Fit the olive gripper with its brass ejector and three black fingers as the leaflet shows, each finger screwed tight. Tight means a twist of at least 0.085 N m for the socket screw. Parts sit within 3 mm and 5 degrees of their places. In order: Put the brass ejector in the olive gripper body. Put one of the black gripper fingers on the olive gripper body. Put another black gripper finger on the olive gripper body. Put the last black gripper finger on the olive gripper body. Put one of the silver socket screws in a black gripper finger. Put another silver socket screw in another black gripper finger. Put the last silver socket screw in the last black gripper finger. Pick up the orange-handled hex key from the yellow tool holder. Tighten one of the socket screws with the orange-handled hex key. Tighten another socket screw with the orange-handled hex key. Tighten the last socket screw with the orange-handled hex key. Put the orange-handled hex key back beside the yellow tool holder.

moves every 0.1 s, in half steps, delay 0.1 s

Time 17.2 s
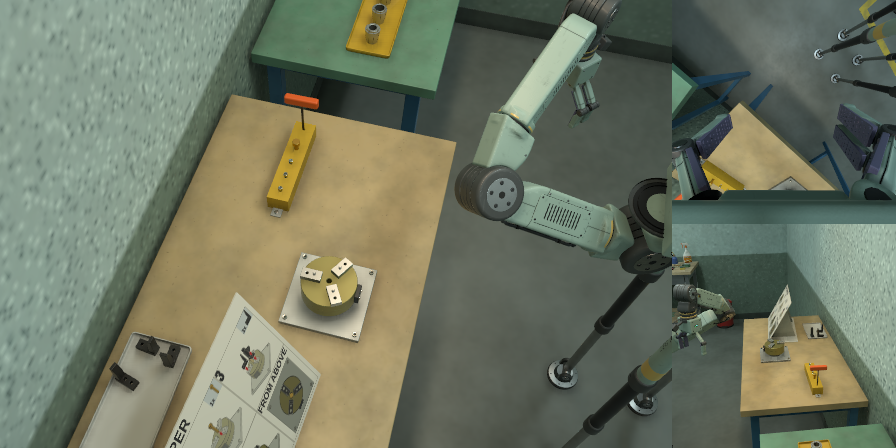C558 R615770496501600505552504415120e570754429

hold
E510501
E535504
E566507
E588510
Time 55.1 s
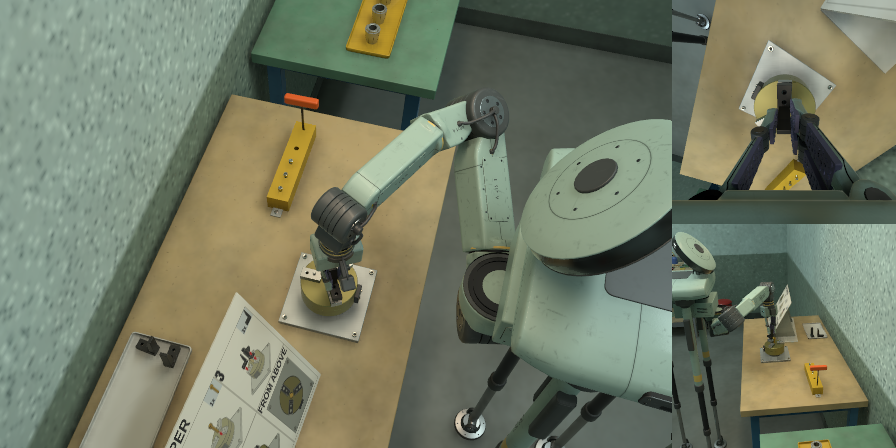C558 R502801412498600509403500475015e568752469

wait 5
R499502503501500502500
R498508505
R498512505501500502500
R499512503
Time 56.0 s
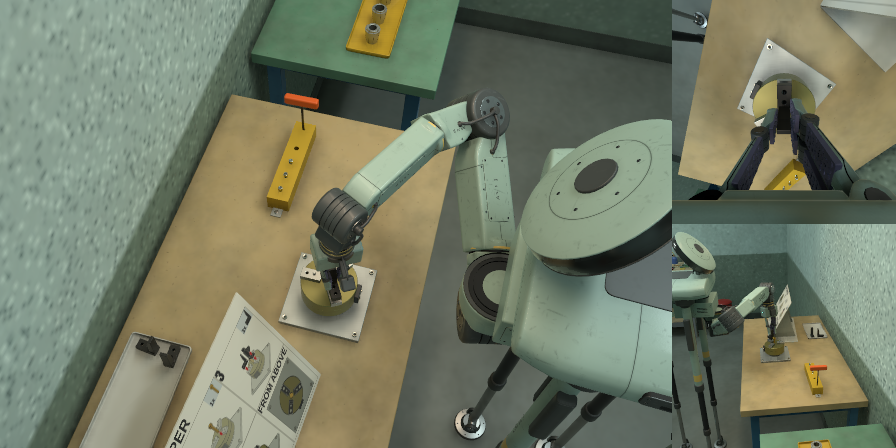C558 R502802413497599510403499475015e568752469

R500510500
R500508500
hold
hold
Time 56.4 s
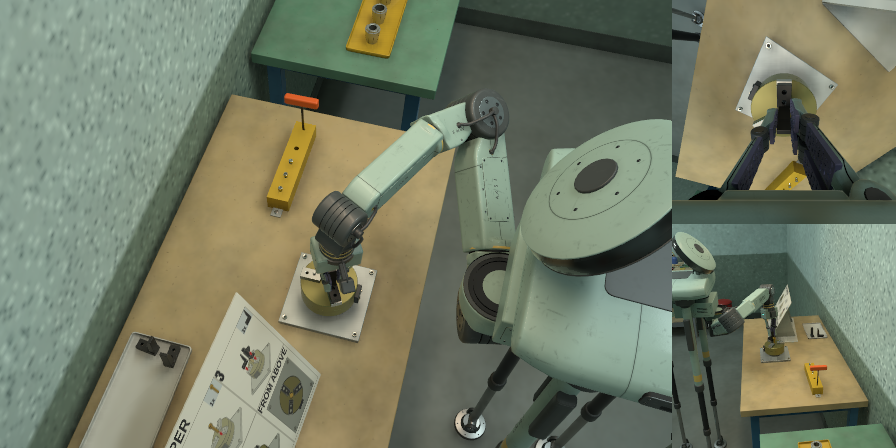C558 R502804413497599510403499475015e568753470

R500502500500500500510
hold
hold
hold
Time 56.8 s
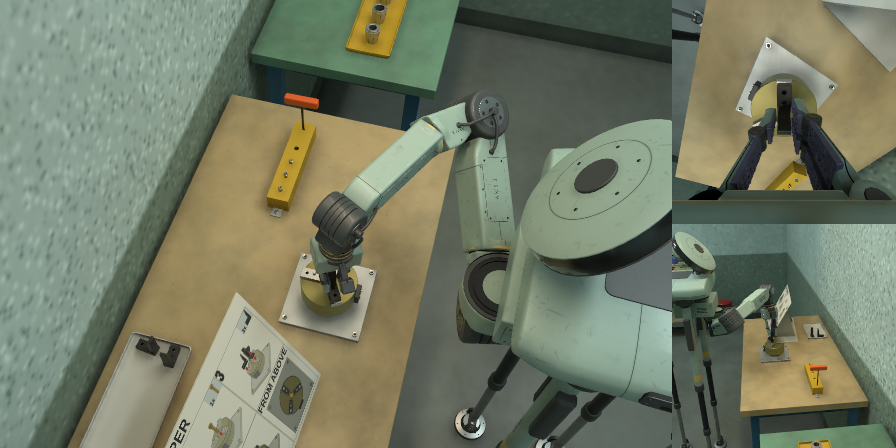C558 R502804413497599510403499474023e568753470

hold
hold
R500484500
R497466499500500500510
R486450503499496498500
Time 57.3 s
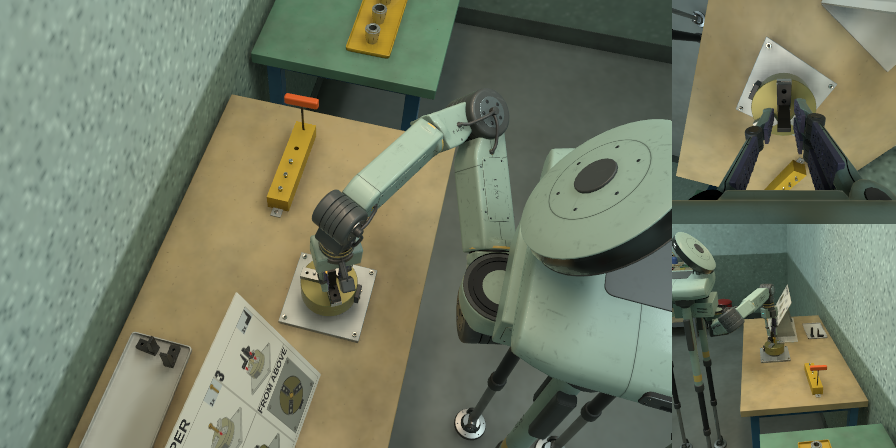C558 R502802413497599510403499475025e568753470

R467446507497492499500
R436460512496486497500e454490491
R410480515495480496500e432500492
R400502518494478497500e424516494
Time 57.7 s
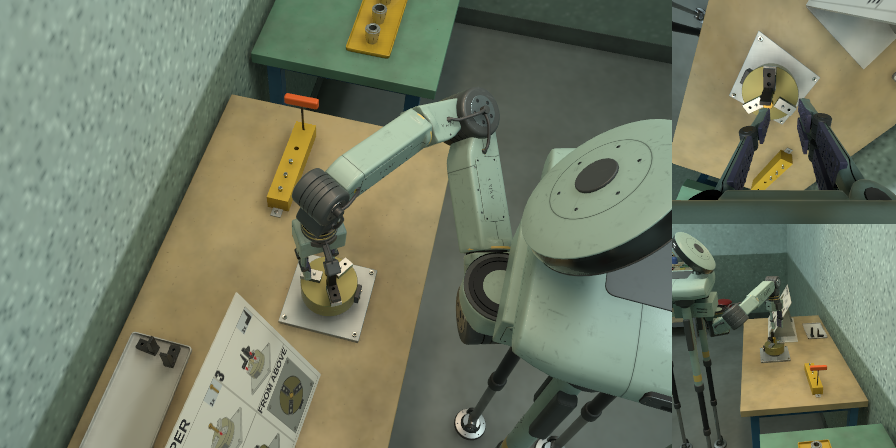C558 R492792415498600507406500467035e563751468

R394516519494476497500e421524493
R396522518494476497500
R396524514495474498500
R397526508495474498500
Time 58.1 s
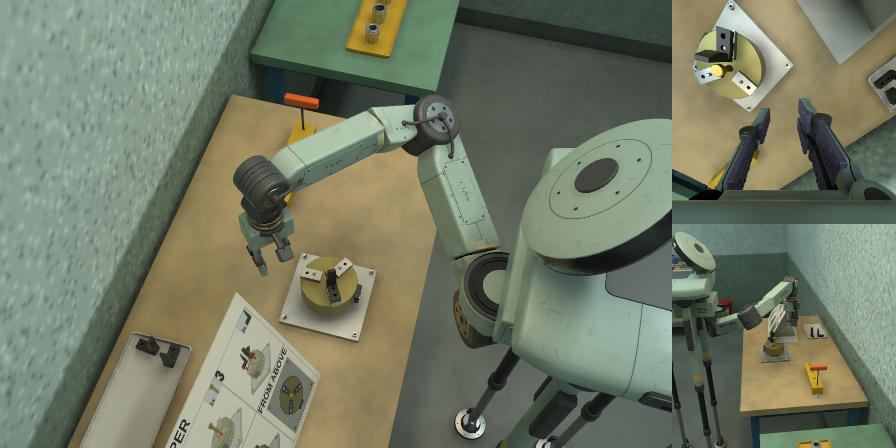C558 R467796419501600501414501449035e541756465

R396528502495474498500
R397528490497472499500
R397530479498470501500
R403530464499470503500
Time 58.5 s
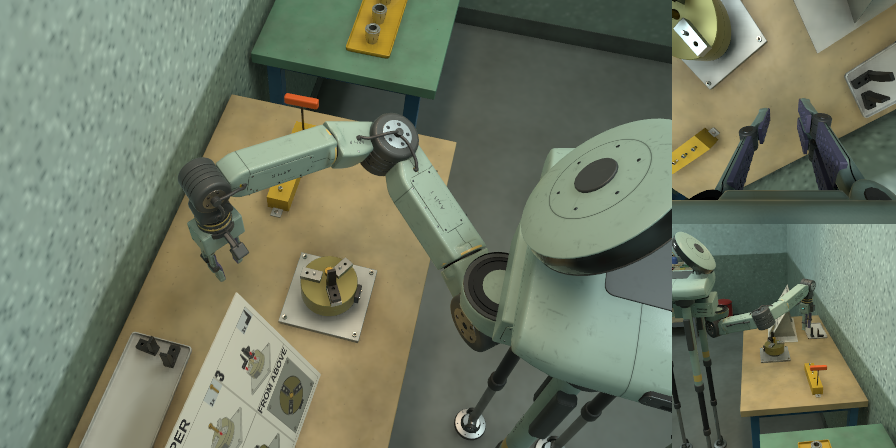C558 R448801419503600498425501434035e527761460

R408530452499470503500
R414528440500470504500
R421530431503470505500
R425530425503470505500
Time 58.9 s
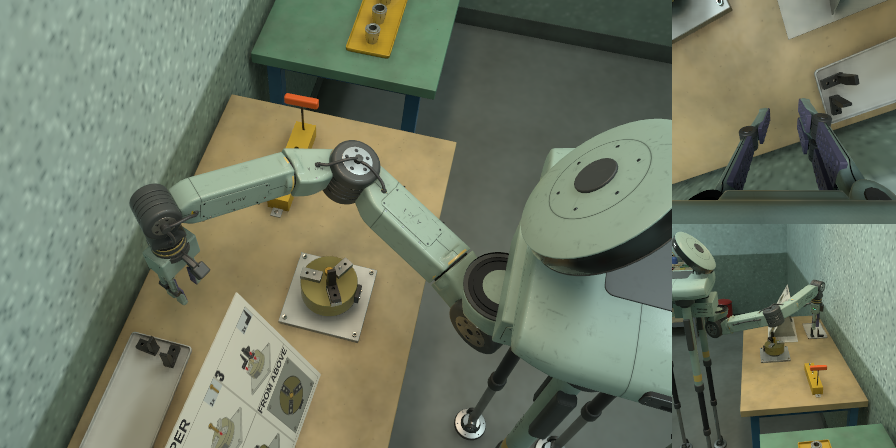C558 R429806408503600498441500420035e509765447

R428530423503472505500
R436528430503474505500
R450526443502478504500
R470526466500486504500
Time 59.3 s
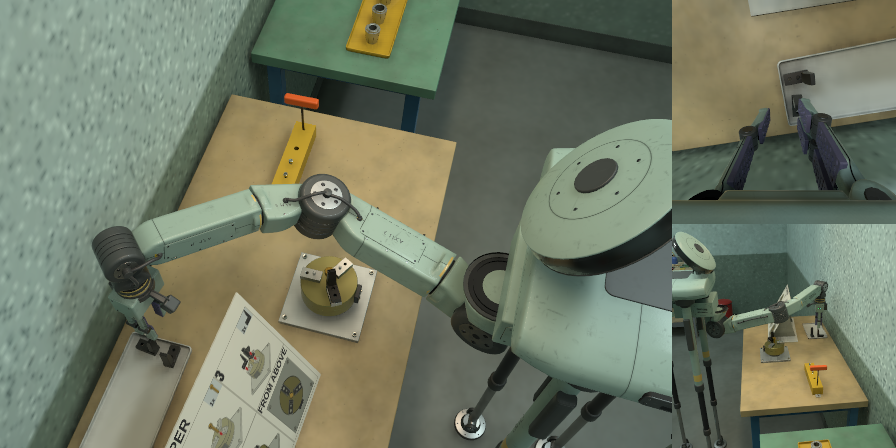C558 R414812393502600500458500409035e496769430

R485522485
R495514498
R499508498
hold
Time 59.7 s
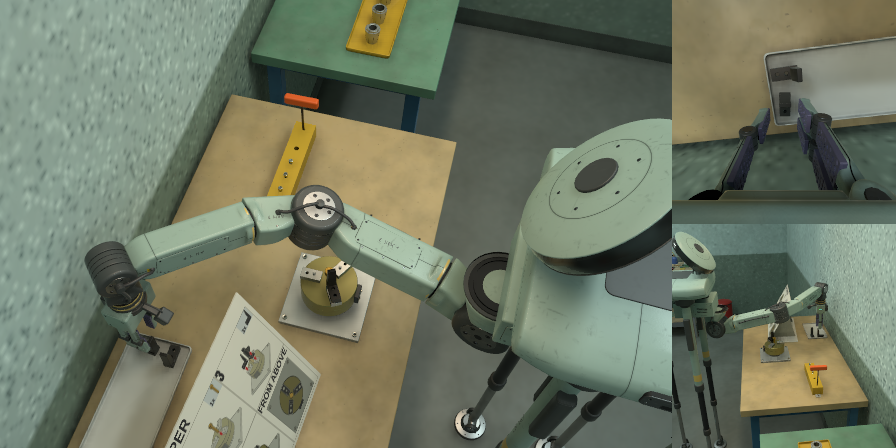C558 R411816390500600500462500408035e493771426

hold
hold
R499508498500498500490
R499518498
R499530498
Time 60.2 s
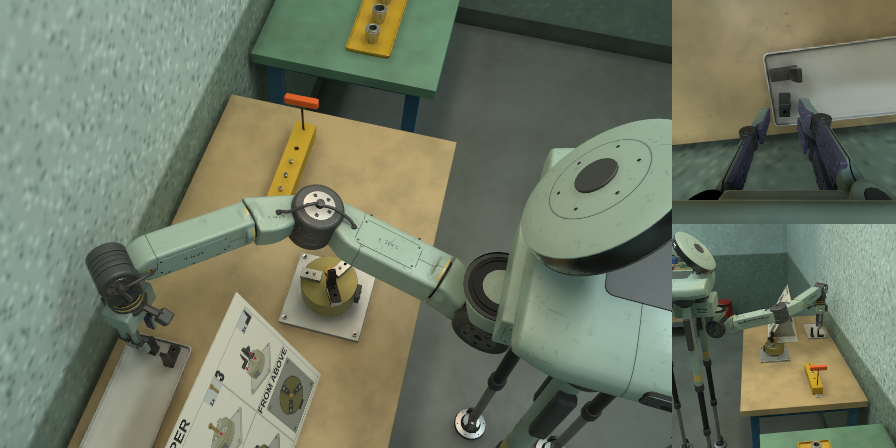C558 R411818390500600500462500407032e493772426

R500532500
R500526500
R500518500
hold
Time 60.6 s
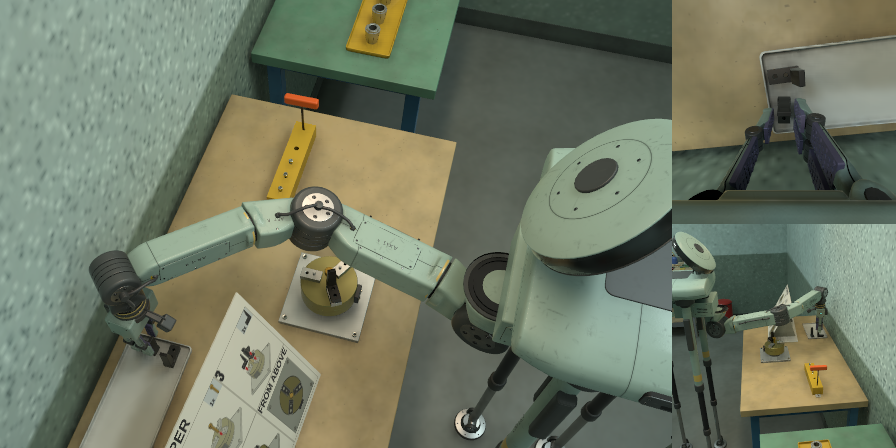C558 R411823390500600500462500407025e493774427

R500504500
hold
R500500500500500500482
hold
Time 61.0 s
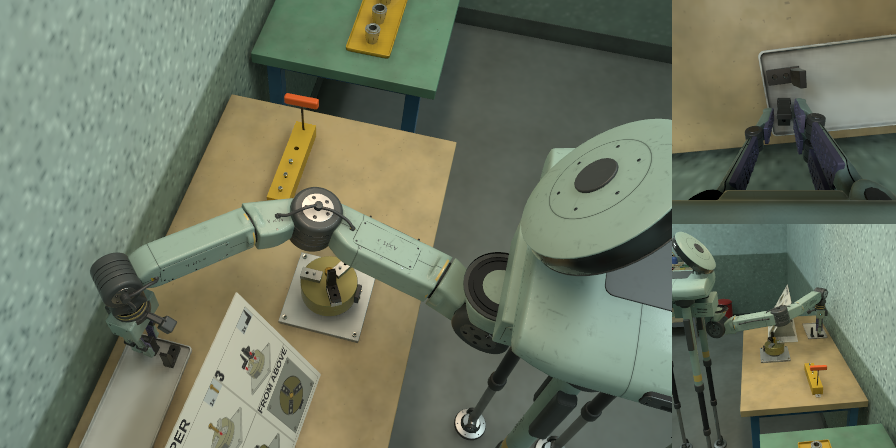C558 R411824390500600500462500407025e493775427

hold
hold
hold
hold
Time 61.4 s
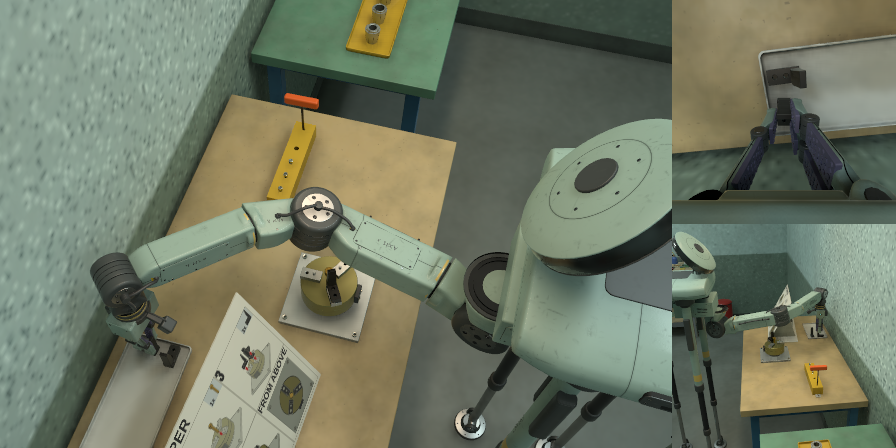C558 R411824390500600500462500407016e493775427

hold
hold
R500486500
R504470503
R523456517500498500500
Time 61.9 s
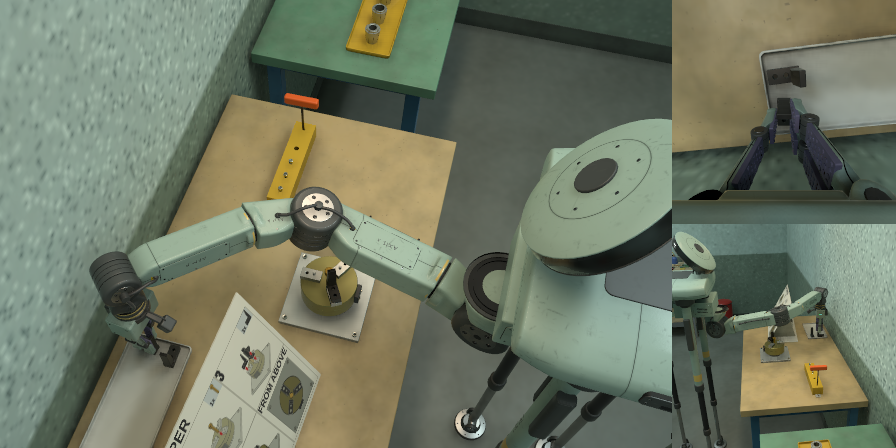C558 R411823390500600500462500407015e493775427

R544454535
R561462553500498500500
R572472561499496498500
R579476564501496497500
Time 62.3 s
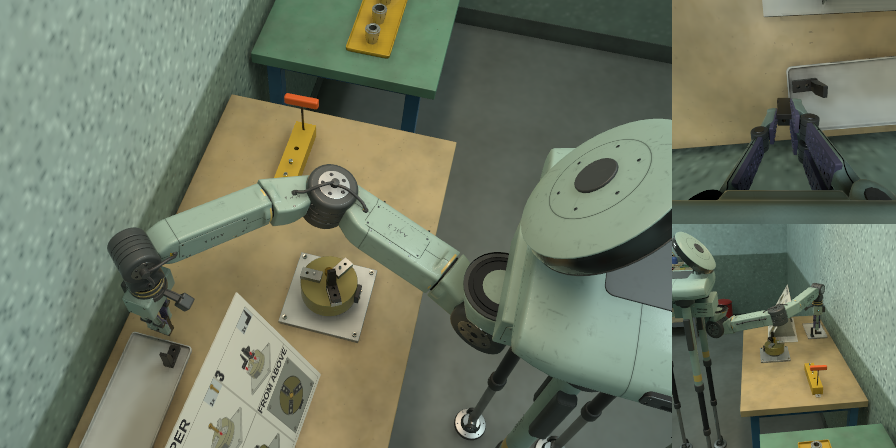C558 R422814398499600500464500407015e499770436

R579474561501496497500
R584474557499496498500
R588476552499496498500
R594476547
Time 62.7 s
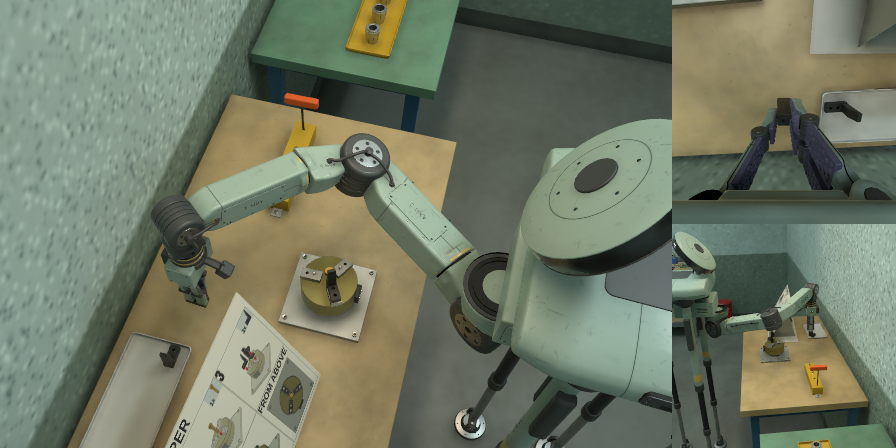C558 R441808412499600500467500406015e519767456

R596474538501496497500
R596474529
R599476523499496498500
R601476518498496496500
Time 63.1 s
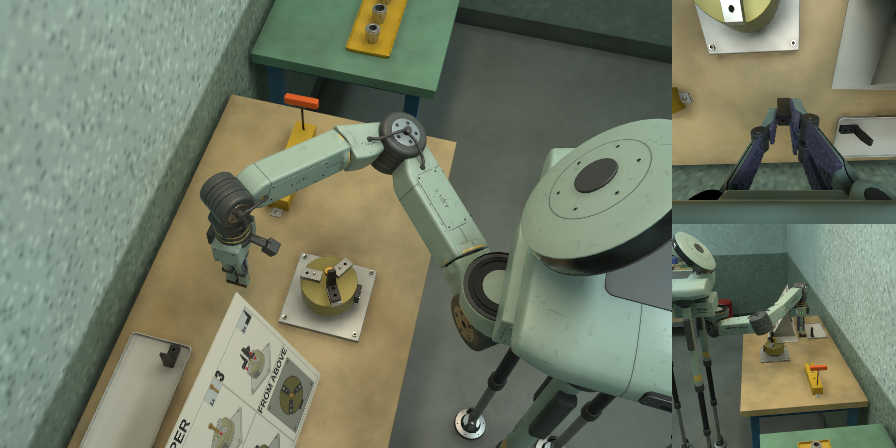C558 R460804418499600501469500405015e531765464

R602476512498496496500e583490530
R603476510e597464520
R598480508499498498500e596466513
R591486507499496498500e582486512
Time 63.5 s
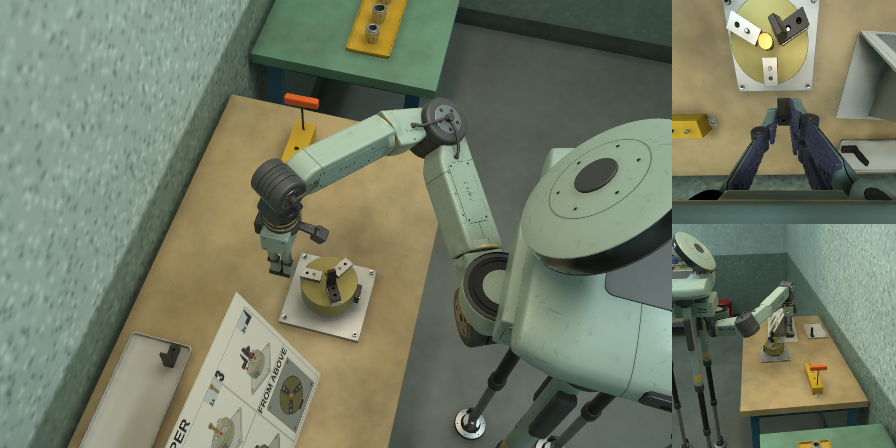C558 R481799420499600500472500404015e550762470

R574494505
R543508504
R517516502
R502512499
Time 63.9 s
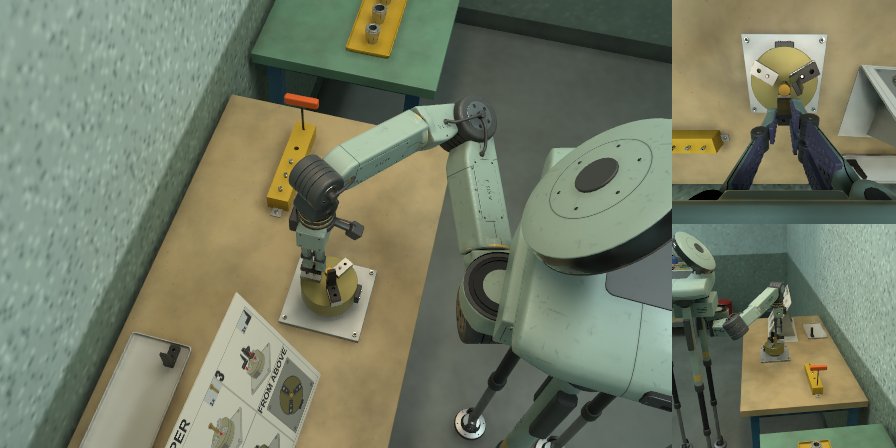C558 R494799421500600500473500404015e565761473

hold
R500500500
hold
hold
hold
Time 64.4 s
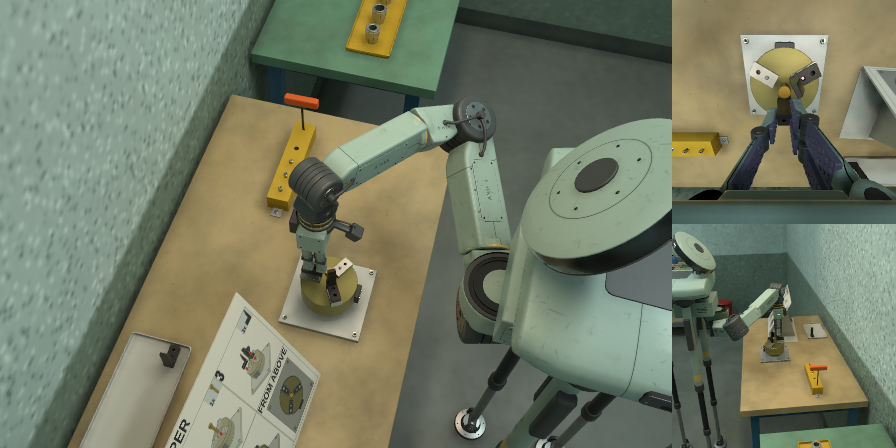C558 R494800421500600500473500404015e565762473

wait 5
R500504500
R500508500
R500510500501502502500
R500512500
R500510500500500500500
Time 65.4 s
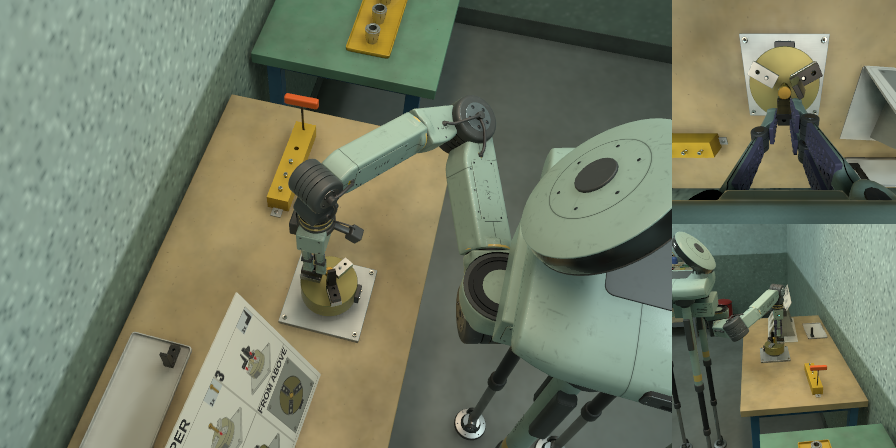C558 R494802421499600500472500404015e565763473

R500508500
R500504500
hold
hold
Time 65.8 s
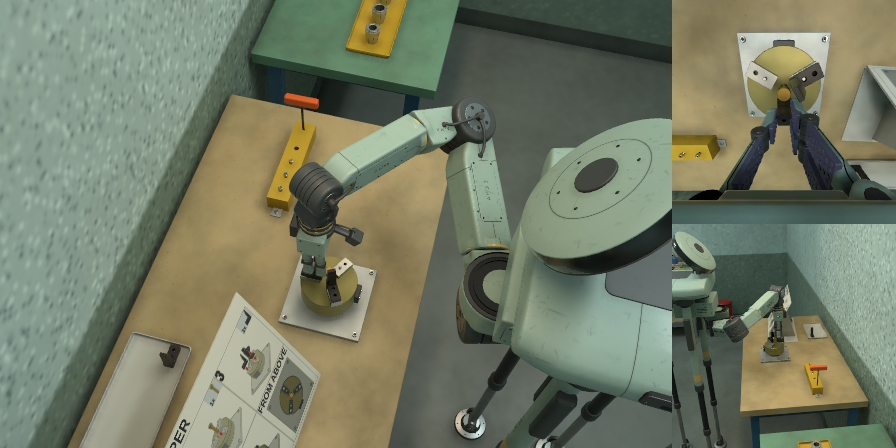C558 R494804421500600500473500404015e565764474

R500502500500500500510
hold
hold
hold
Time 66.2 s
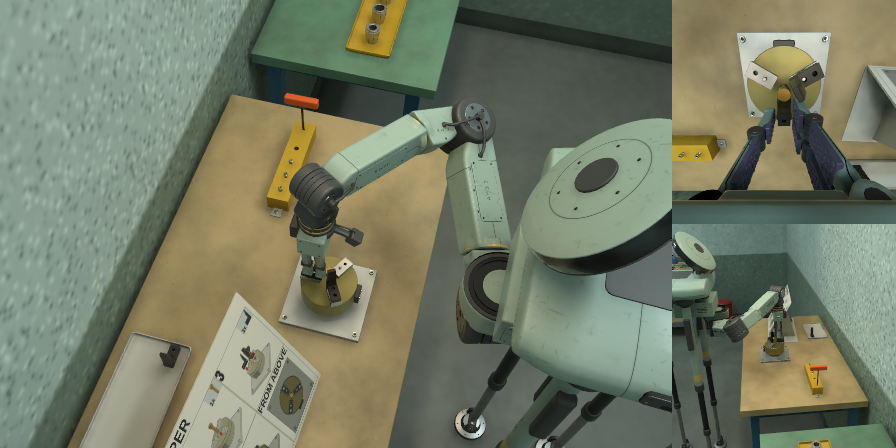C558 R494804421500600500473500404025e565764474

hold
hold
R500482500
R496468500499502498510
R477472496496512493500
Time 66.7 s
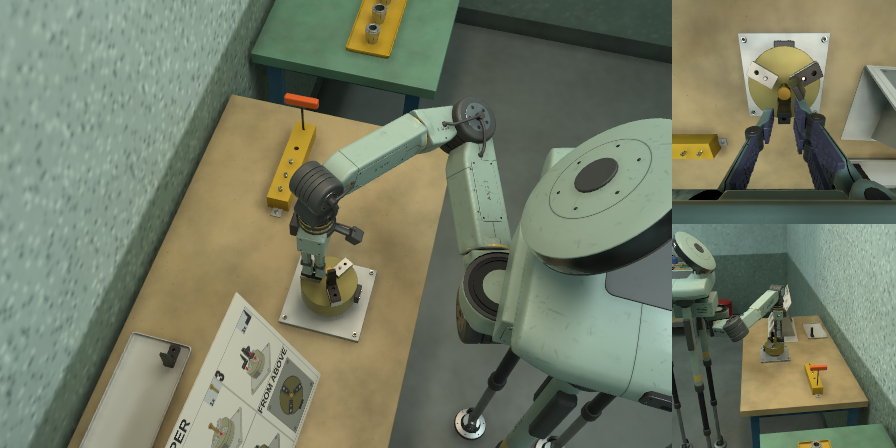C558 R494800421500600500472500404026e564762473

R458484494492522489500
R444498494490528485500
R442506493489532483500
R439510492487532484500
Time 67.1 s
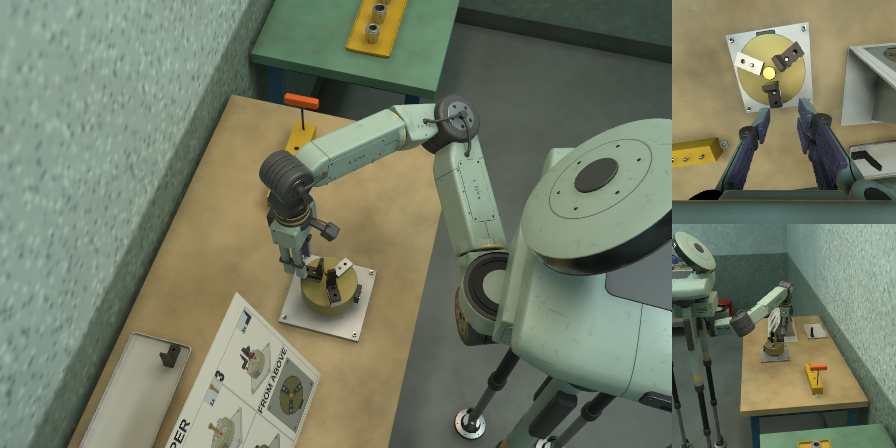C558 R485799420508599493457497410035e556760471

R439512492487532484500e445498482
R441512491488532486500
R440510490488532486500
R440510487486530487500
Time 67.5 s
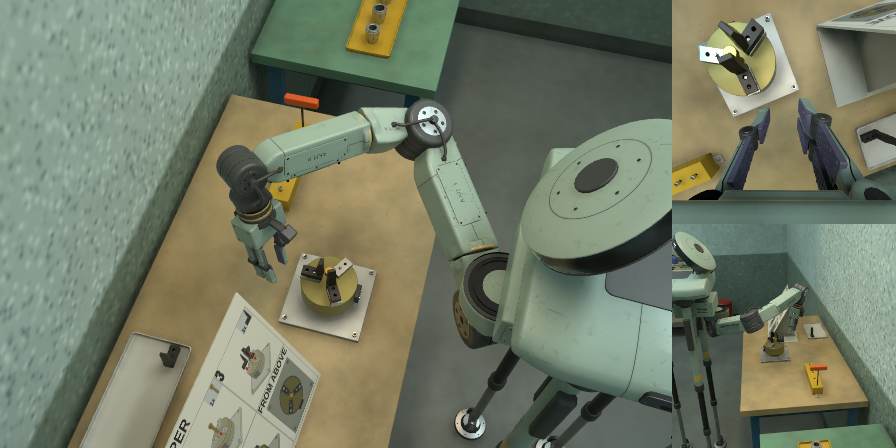C558 R472801418517597480436496423035e543759467

R442510486486532487500
R443510483486532487500
R444510481484532488500
R446510477484532491500
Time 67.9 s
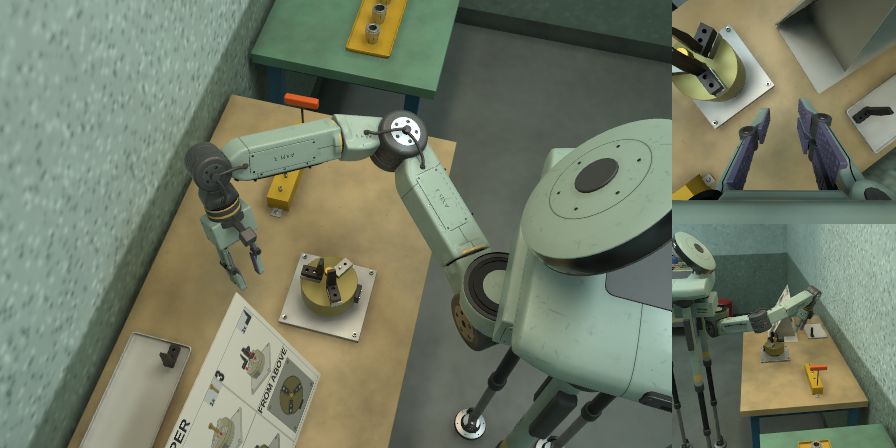C558 R459803415521591465420496441035e532763463

R447510474482532492500
R448510472482532492500
R450510468483532493500
R454510466481532494500e486518496
